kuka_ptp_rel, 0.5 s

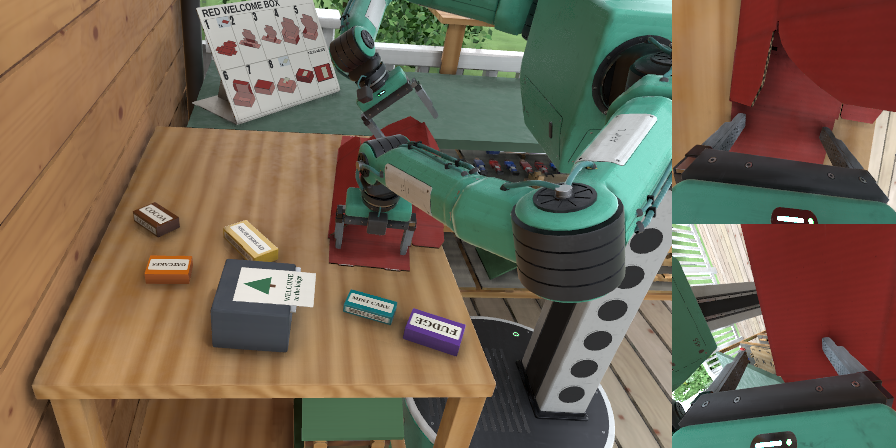R joints 95 32 -106 111 131 -85 -16, 371 -88 137, -67 4 -74, 74 -3 -67, 109. L joints 80 55 -101 122 81 -63 -26, 455 182 17, -1 -25 -97, -100 6 0, 110. Torso joints 634. Base. Camera 571 1011 605, -5 -83 -55, -100 0 8

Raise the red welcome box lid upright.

R: PTP_REL {A1 2.00, A2 -0.16, A3 2.19, A4 -2.78, A5 2.66, A6 -3.91, A7 -0.53}
R: GRIP(110.0)
L: GRIP(110.0)
